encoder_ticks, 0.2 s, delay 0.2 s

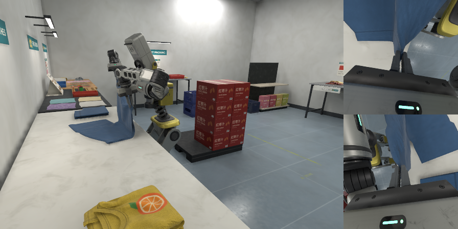R joints 139 75 -88 123 -31 100 -22, 226 -213 1130, -8 44 -90, 100 -1 -9, 4. L joints 136 63 -110 133 -49 97 -19, 243 217 1006, -21 -1 -98, -98 -3 21, 6. Torso joints 328. Base. Camera 557 1418 1295, -43 -86 -27, -90 44 1
3626,2903,1050,3448,1693,3187,1800,4,3600,2761,799,3566,1491,3146,1826,6,328,0,0,2048

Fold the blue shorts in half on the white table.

3626,2902,1051,3447,1694,3188,1801,4,3600,2761,799,3566,1491,3147,1826,5,328,0,0,2048
